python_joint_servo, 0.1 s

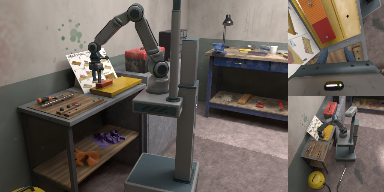R joints -40 18 -28 118 12 47 124, 461 113 965, -1 0 -100, -87 49 0, 53. Torso joints 503. Base. Camera -361 1606 1433, 29 -90 -33, -95 -31 0
arm.servo_j([-0.695, 0.317, -0.488, 2.065, 0.202, 0.812, 2.166])
arm.gripper.move(0.053)
torso.move(0.503)
base.move(0.000, 0.000, 0.000)

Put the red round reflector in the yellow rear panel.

arm.servo_j([-0.725, 0.356, -0.400, 1.990, 0.192, 0.833, 2.033])
